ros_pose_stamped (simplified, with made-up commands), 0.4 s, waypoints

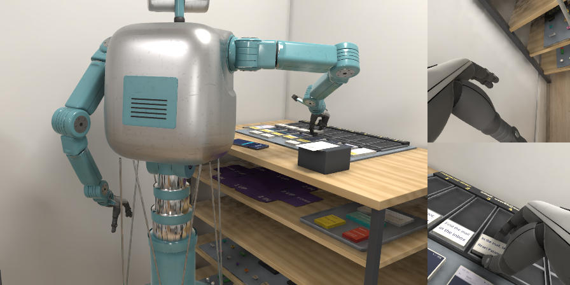R 550 -419 874, 33 23 -92, 79 -60 13, 18, tips 16 24 124, 15 69 125, 6 44 66. L 100 270 532, 14 0 -99, -99 0 -14, 96, tips 15 12 123, 21 -106 124, 4 -106 125. Base. Camera -1183 -568 1200, 92 32 -22, 33 -94 1
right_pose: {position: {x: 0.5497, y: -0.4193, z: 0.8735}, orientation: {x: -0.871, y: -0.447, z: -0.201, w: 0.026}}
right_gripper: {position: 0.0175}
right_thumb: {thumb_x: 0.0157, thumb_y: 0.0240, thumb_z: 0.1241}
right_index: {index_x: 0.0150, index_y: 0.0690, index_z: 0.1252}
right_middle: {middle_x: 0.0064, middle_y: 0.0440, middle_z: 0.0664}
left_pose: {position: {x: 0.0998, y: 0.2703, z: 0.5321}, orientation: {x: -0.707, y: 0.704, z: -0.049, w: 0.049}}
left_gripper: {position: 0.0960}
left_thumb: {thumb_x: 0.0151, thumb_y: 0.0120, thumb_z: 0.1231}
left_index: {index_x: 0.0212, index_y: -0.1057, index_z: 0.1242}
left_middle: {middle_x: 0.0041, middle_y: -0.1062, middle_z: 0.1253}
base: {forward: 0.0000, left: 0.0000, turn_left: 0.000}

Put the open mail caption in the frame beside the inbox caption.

right_pose: {position: {x: 0.5499, y: -0.4152, z: 0.8710}, orientation: {x: -0.875, y: -0.435, z: -0.204, w: 0.062}}
right_gripper: {position: 0.0177}
right_thumb: {thumb_x: 0.0162, thumb_y: 0.0231, thumb_z: 0.1241}
right_index: {index_x: 0.0150, index_y: 0.0703, index_z: 0.1254}
right_middle: {middle_x: 0.0064, middle_y: 0.0441, middle_z: 0.0666}
left_pose: {position: {x: 0.0996, y: 0.2704, z: 0.5322}, orientation: {x: -0.707, y: 0.704, z: -0.048, w: 0.049}}
left_middle: {middle_x: 0.0041, middle_y: -0.1061, middle_z: 0.1253}
base: {forward: -0.0002, left: 0.0000, turn_left: 0.000}
